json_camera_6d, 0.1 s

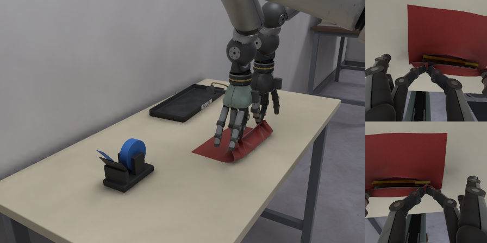R 240 -15 1150, 2 92 40, 57 -34 75, 0, tips 0 -11 146, 23 88 141, 0 6 149, -23 78 145. L 156 33 1040, 2 92 38, 56 -33 76, 0, tips 0 10 146, 23 -79 145, 0 -7 149, -23 -85 143. Base. Camera 510, -2 -92 -39
{"right": {"position": [0.240, -0.015, 1.150], "rotation": [-0.821, -0.216, 0.529, 0.571, -0.337, 0.748], "gripper": 0.000, "thumb": [0.000, -0.011, 0.146], "index": [0.023, 0.088, 0.141], "middle": [0.000, 0.006, 0.149], "ring": [-0.023, 0.078, 0.145]}, "left": {"position": [0.156, 0.033, 1.040], "rotation": [-0.826, -0.197, 0.527, 0.563, -0.328, 0.759], "gripper": 0.000, "thumb": [0.000, 0.010, 0.146], "index": [0.023, -0.079, 0.145], "middle": [0.000, -0.007, 0.149], "ring": [-0.023, -0.085, 0.143]}, "base": [0.000, 0.000, 0.000]}

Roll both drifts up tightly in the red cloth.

{"right": {"position": [0.226, -0.001, 1.167], "rotation": [-0.821, -0.220, 0.527, 0.571, -0.336, 0.749], "gripper": 0.000, "thumb": [0.000, 0.002, 0.140], "index": [0.023, 0.088, 0.141], "middle": [0.000, -0.016, 0.138], "ring": [-0.023, 0.078, 0.145]}, "left": {"position": [0.141, 0.048, 1.057], "rotation": [-0.827, -0.200, 0.526, 0.562, -0.329, 0.759], "gripper": 0.000, "thumb": [0.000, -0.004, 0.140], "index": [0.023, -0.078, 0.145], "middle": [0.000, 0.015, 0.137], "ring": [-0.023, -0.090, 0.140]}, "base": [0.000, 0.000, 0.000]}
